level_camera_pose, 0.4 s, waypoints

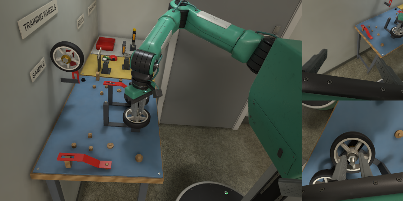R 11 500 580, -1 100 0, -69 -1 -73, 26. L 172 205 82, -72 59 37, 56 18 81, 110. Base. Camera 1413, 8 61 79, 99 -13 0
R503625395499600500431499427026 L543551271428559537556518581110 B500500500

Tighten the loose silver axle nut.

R503625395500600500466500406000 L543551270428559537556518581110
